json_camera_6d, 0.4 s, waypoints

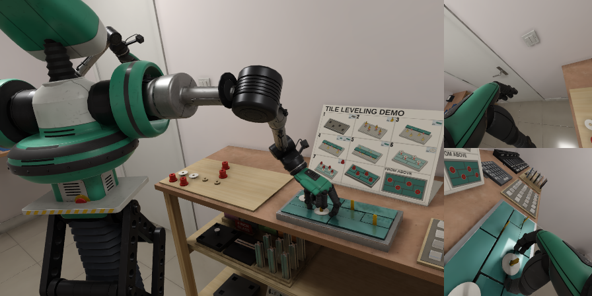R 303 184 922, 18 92 34, 73 10 -68, 57, tips 15 8 124, 24 80 126, 6 80 125, -10 40 66, -21 39 59. L -361 -287 1322, 14 94 33, -18 35 -92, 96, tips 15 12 123, 21 -106 124, 4 -106 125, -13 -107 122, -28 -104 102. Base. Camera 1412, -13 -93 -33
{"right": {"position": [0.303, 0.184, 0.922], "rotation": [0.661, -0.366, 0.655, 0.728, 0.104, -0.678], "gripper": 0.057, "thumb": [0.015, 0.008, 0.124], "index": [0.024, 0.080, 0.126], "middle": [0.006, 0.080, 0.125], "ring": [-0.010, 0.040, 0.066], "little": [-0.021, 0.039, 0.059]}, "left": {"position": [-0.361, -0.287, 1.322], "rotation": [0.975, -0.066, -0.214, -0.178, 0.348, -0.920], "gripper": 0.096, "thumb": [0.015, 0.012, 0.123], "index": [0.021, -0.106, 0.124], "middle": [0.004, -0.106, 0.125], "ring": [-0.013, -0.107, 0.122], "little": [-0.028, -0.104, 0.102]}, "base": [0.000, 0.000, 0.000]}

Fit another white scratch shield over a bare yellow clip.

{"right": {"position": [0.287, 0.142, 0.918], "rotation": [0.698, -0.358, 0.620, 0.693, 0.120, -0.711], "gripper": 0.058, "thumb": [0.015, 0.010, 0.125], "index": [0.024, 0.082, 0.126], "middle": [0.006, 0.082, 0.125], "ring": [-0.010, 0.040, 0.066], "little": [-0.021, 0.039, 0.059]}, "left": {"position": [-0.361, -0.287, 1.322], "rotation": [0.975, -0.066, -0.214, -0.179, 0.348, -0.920], "gripper": 0.096, "thumb": [0.015, 0.012, 0.123], "index": [0.021, -0.106, 0.124], "middle": [0.004, -0.106, 0.125], "ring": [-0.013, -0.107, 0.122], "little": [-0.028, -0.104, 0.102]}, "base": [0.000, 0.000, 0.000]}
